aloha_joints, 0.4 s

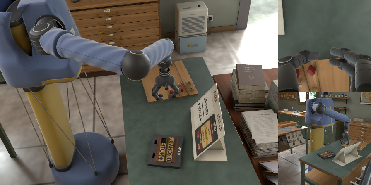R joints 97 40 -115 115 -70 -4 -16, 662 -200 58, 0 -1 -100, -100 0 0, 26, tips 0 -25 159, 15 24 160, -15 23 160. Torso joints 787. Camera 592 -1601 1289, -5 77 -64, 100 0 -7
[1.696, 0.693, -2.010, 2.008, -1.214, -0.069, -0.288, 0.17, 0.000, -0.025, 0.159, 0.015, 0.024, 0.160, -0.015, 0.023, 0.160, 0.787]

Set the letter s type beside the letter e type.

[1.673, 0.502, -1.966, 1.940, -1.220, -0.047, -0.222, 0.17, 0.000, -0.025, 0.159, 0.015, 0.024, 0.161, -0.015, 0.023, 0.160, 0.785]
